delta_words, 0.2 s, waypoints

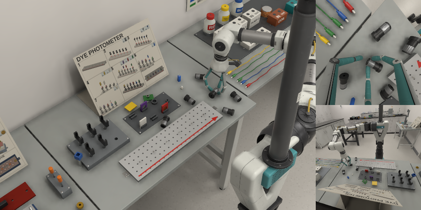R 270 1388 1335, 0 100 -1, -56 0 -83, 31, tips 0 -27 199, 18 9 199, -17 9 199. Base. Camera 1406, 0 75 67, 100 0 0

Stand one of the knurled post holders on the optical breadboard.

R up 1 tipaway 0 close 14t500500500i496500499m504500499
